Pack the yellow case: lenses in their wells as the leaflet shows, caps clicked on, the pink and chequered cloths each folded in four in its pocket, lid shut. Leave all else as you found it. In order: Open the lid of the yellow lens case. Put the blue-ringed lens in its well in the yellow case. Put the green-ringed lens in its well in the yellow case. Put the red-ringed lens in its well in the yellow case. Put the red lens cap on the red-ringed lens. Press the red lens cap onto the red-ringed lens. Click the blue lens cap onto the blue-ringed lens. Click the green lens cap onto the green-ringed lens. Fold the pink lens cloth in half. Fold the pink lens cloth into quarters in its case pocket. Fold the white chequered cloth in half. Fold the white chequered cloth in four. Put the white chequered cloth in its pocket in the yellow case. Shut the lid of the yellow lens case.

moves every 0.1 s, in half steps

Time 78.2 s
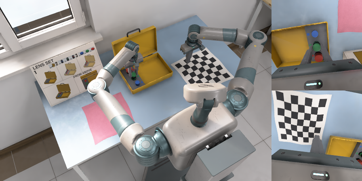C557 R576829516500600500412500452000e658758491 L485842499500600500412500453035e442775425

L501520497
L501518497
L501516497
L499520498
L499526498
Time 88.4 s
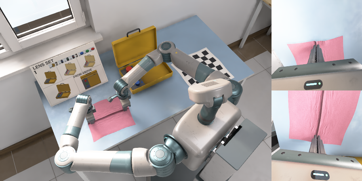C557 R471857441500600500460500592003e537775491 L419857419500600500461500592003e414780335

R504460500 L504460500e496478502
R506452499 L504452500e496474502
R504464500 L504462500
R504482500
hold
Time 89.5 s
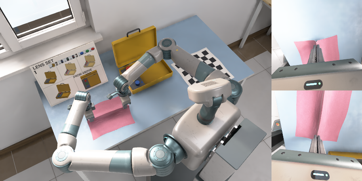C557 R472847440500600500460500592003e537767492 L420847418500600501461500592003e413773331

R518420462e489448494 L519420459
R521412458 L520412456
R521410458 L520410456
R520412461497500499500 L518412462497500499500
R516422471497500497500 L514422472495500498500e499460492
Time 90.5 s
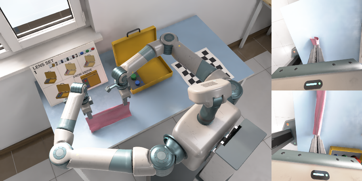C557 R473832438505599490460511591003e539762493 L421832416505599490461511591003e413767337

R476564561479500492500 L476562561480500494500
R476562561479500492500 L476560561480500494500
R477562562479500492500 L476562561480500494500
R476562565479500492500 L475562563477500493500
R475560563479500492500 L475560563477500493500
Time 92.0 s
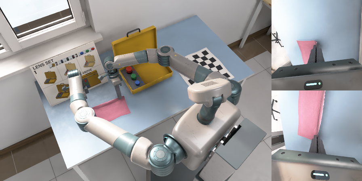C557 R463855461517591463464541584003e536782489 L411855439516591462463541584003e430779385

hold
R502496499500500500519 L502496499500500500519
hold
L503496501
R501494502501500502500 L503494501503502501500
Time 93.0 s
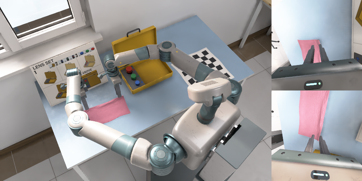C557 R461846462511596475459527587022e538775491 L410846439511596474459528587022e424773376

R487458475516460513500 L497454462516458511500
R483478475507446510500 L495472459506444508500
R480488474504440509500 L492482457501438508500
R477490473502440510500 L491484454501438508500
R477488468504440509500 L490480452501438508500e482492438
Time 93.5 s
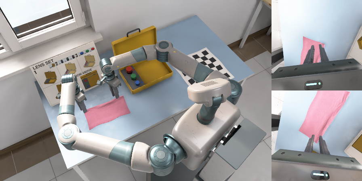C557 R456842456511598485426518565022e532770487 L408840430512598484425519564022e417771358

R477488468504440509500 L491480449501438508500e484492437
R476490469504440509500 L489480450501438508500e485488437
R476492471503440512500 L490482452501438508500
R476492469502440510500 L488482453501438508500
R476490469505440511500 L490482452501436508500
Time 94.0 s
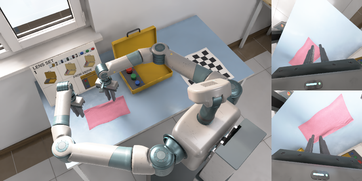C557 R451840449509599492404511526022e526768481 L405836419511599491404513523022e414768343

R473488468504440509500 L490482452501436508500
R475488467505440511500 L489482450501438508500
R474488470504440509500 L488482453501438508500
R476490471505440511500 L488482453500438509500
R476492471502442510500 L488482453500438509500
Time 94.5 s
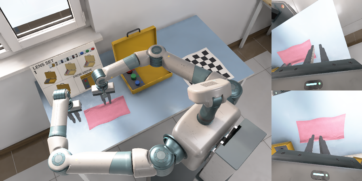C557 R444838443504600499402504481022e522766475 L402833409507600497403506476022e413767328

R481500476502450510500 L487482451502438510500e500486445
R484510479501462506500 L487480451502438510500
R491512484502478504500 L487480451502440510500
R496506491501490502500 L489482455501442508500
L492488466501458506500
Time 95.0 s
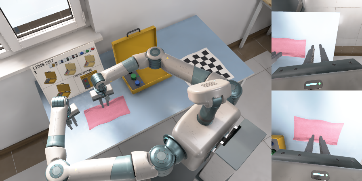C557 R441840439500600500408500460022e519766473 L399830399501600500423501436022e413765316

R503498501 L496492482
L502496495500492500500
hold
hold
R500526500500500500540
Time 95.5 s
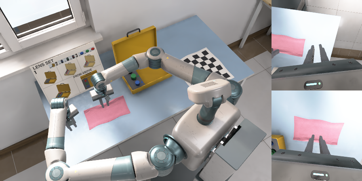C557 R441840439500600500408500460022e520767473 L398829397500600500428500431022e413765313

R498554501500500500540
R499574503500500500540
R501572502500500500540
R503558501501500502533
R504542498
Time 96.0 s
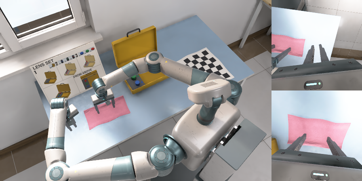C557 R441854439500600500408500460095e519774471 L398830397500600500427500431022e413765313

R504530498
R502524499
R502516499
hold
hold
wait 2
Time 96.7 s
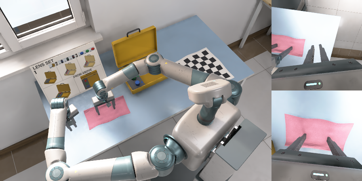C557 R441858439500600500408500460095e519777470 L398829397500600500427500431022e413765313

R504502498500500500490
R504504498500500500490
R504504498500500500490
R504504498500500500490
R504504498500500500490
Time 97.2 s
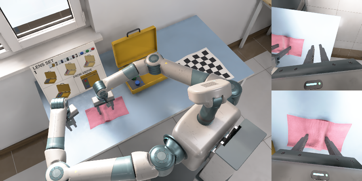C557 R441858439500600500408500460075e519777470 L398829397500600500427500431022e413765313

R504504500500500500490
R504504500500500500490
R504504500500500500490
R504504500500500500490
R504504500499500498490
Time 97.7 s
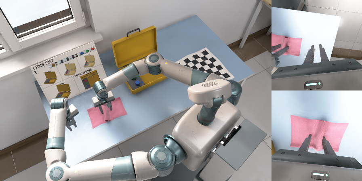C557 R441858439500600501408500460047e519777471 L398829397500600500427500431022e413765313

R504504500499500498490
R502504499500500500490
R502504499500500500490
R504504500500500500490
R504504500500500500490
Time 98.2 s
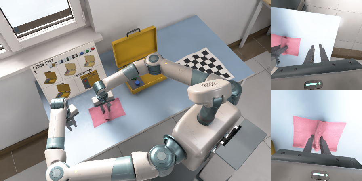C557 R441858439500600500408500460027e519777470 L398829397500600500427500431022e413765313

R504504500500500500490
R504504500500500500491
R504504500500500500491
R504504500500500500494
R504504500500502500495
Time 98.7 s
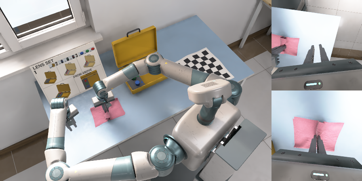C557 R441858439500600500408500460004e519777471 L398829397500600500427500431022e413765313

hold
hold
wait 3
R504488500
R503470501
R503450501
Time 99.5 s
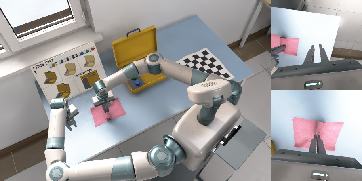C557 R441856439500600500408500460004e519776471 L398830397500600500427500431022e413765313

R503434501
R503432501
R503436501
R503458501
hold
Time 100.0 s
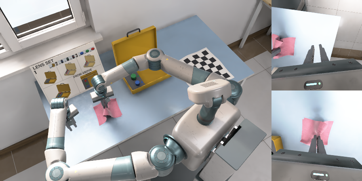C557 R441843439500600500408500461004e519768472 L398829397500600500427500431022e413765313

hold
hold
hold
R504478498
R504458498
R503430501
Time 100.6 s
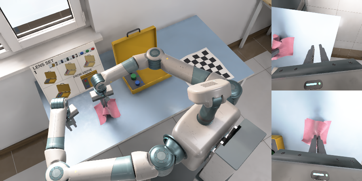C557 R441840439500600500408500460004e519767472 L398829397500600500427500431022e413765313

R503416501
R503404501
R504400500
R509398507
R519404518
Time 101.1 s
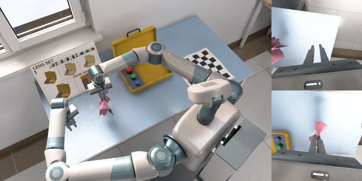C557 R441821440500600500408500460004e520755473 L398829397500600500427500431022e413765313

R538422542499498498500
R557446567499496498500 L503496501
R573472584
R579486592500496500500
R582496593
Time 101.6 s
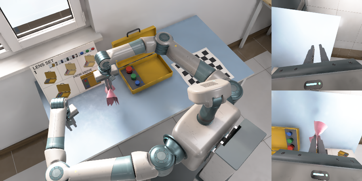C557 R452810453500600500409500459004e531749485 L398829397500600500427500431022e413765313

R583500595500496500500
R585500594
R583500595499496498500
R583500595
R582500593499496498500
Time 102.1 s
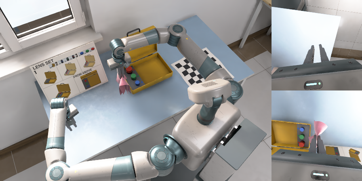C557 R469810474500600500410500456004e550751501 L398829397500600500427500431022e413765313

R583500595
R583500595500496500500
R583500595
R582500593500496500500
R577500586e580502528
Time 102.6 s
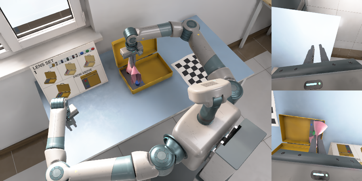C557 R487811495500600500411500454004e570752511 L398829397500600500427500431022e413765313

R568500577
R556498563502498499500
R542500547
R525500528
hold
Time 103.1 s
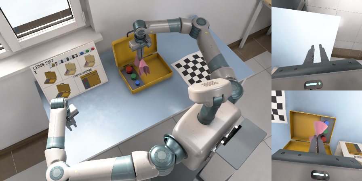C557 R498811508500600500412500453004e582752514 L398829397500600500427500431022e413764313

R505498502
hold
hold
hold
hold
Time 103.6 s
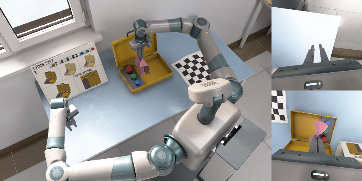C557 R498811508500600500412500453004e583752514 L398829397500600500427500431022e413764313

hold
hold
hold
R500520500
R500544500
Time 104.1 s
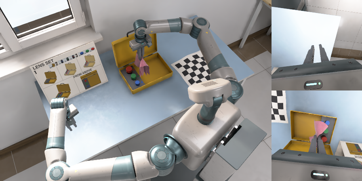C557 R498811508500600500412500453004e582753514 L398829397500600500427500431022e413764313

R503570501498500501500
R510576502497500503500
R524574511495500509500
R538566518493500514500
R550560524491500519500
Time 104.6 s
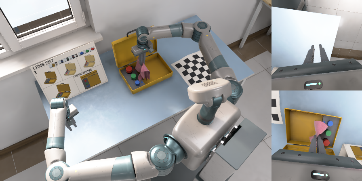C557 R501827510497600498412496453004e588762516 L398829397500600500427500431022e413764313

R553558527488500523500
R552556525486500528500
R550554524482500534500
R548552525481500537500
R548548525481500537500
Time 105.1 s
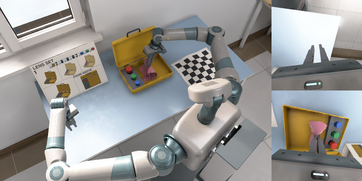C557 R511840515476596487415472454004e613773517 L398829397500600500427500431022e413764313

R545544524480500535500
R545540522482500534500
R545538522483500531500
R544534520483500531500
R541532519484500529500
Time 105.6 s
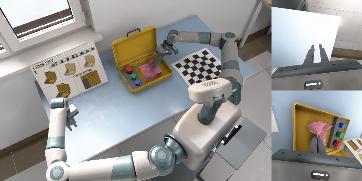C557 R521849521453585474426447460004e633782512 L398829397500600500427500431022e413764313

R537528519487500525500e548522481
R523518514493500518500
hold
hold
R501498497
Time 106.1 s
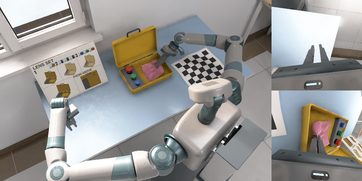C557 R525853524443576469433435463004e640785510 L398829397500600500427500431022e413765313

hold
hold
hold
R501498497
R500498496
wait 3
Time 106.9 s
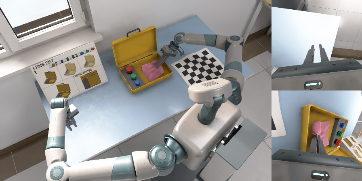C557 R525853523443577469433436463004e640785510 L398829397500600500427500431022e413765313

R502496499500500500525
hold
R500494500
R502494499
R511482504502500495500
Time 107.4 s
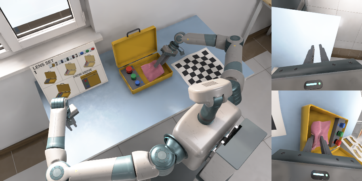C557 R525852523444577469433436463029e640784510 L398829397500600500427500431022e413765313

R521466508506500489500
R524450516509500481500
R519444518513500475500
R492454517517500469500
R467470514521500463500
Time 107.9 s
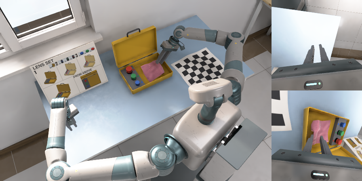C557 R529843526455586475425448459029e638778512 L399829397500600500427500431022e413765313

R453492512524500459500
R453508512522500460500
R466530508520500465500
R482550504516500471500
R496560500513500479500e441510504
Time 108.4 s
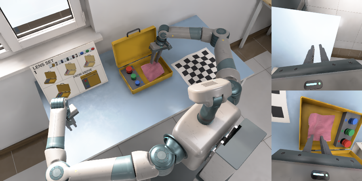C557 R520847529480597489414477454029e616776516 L398829397500600500427500431022e413765313

R502558499511500484500
R502538499507500491500
hold
hold
hold
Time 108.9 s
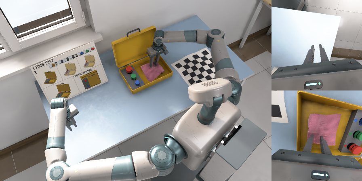C557 R520855529488599493413486453029e611777516 L398829397500600500427500431022e413764313

hold
hold
R502486499
R502470499
R502446499
R502428499
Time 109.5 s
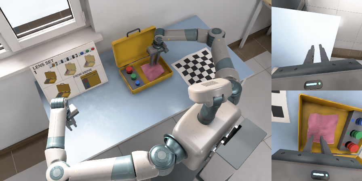C557 R520849529488599493413486453029e612775517 L398829397500600500427500431022e413764313

R504414498
R501412497
R501424497
R501442497
R502464499
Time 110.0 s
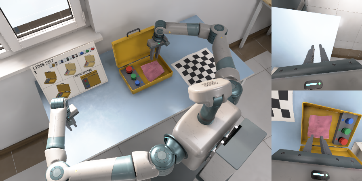C557 R520833529488599493413486453029e612768517 L398829397500600500427500431022e413764313

R502482499
R502494499
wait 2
B500497498
B498488493
B496476486
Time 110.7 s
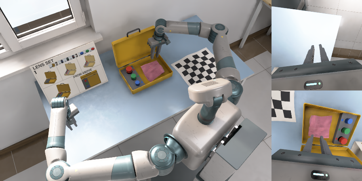C557 R522832530488599494413487453029e615768518 L399830399501600501427501432022e415764315

B494462478
B493451471
B491443465
B490438462
B490435461
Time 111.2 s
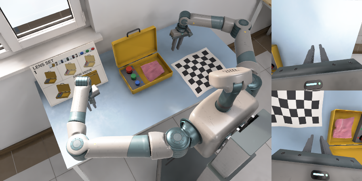C557 R564833549487599495408486463029e654768527 L428829433500600500420500440022e433764347

B490436461
B490440463
B491446466
B493454472
B495465478
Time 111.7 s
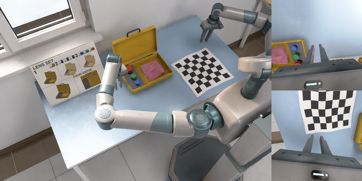C557 R614832566486599496404486475029e700768532 L465829467500600500413500451022e458764382

B497478486
B499490493
hold
hold
hold
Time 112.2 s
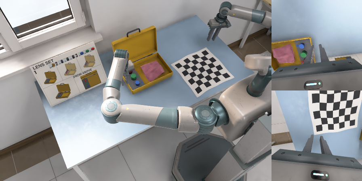C557 R623832568487599497404486477029e709768532 L471830473500600500412500453022e464765388

R506500499500502500500
hold
hold
hold
R499496498
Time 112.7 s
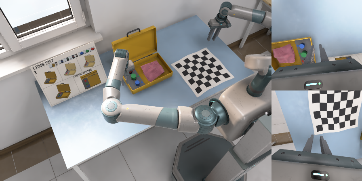C557 R624832568487599497403486478029e710768532 L472829474500600500412500453022e464764388

hold
hold
hold
R507500482499520498510 L529500507500512500518
R513504466498540496500 L559502516500524500500
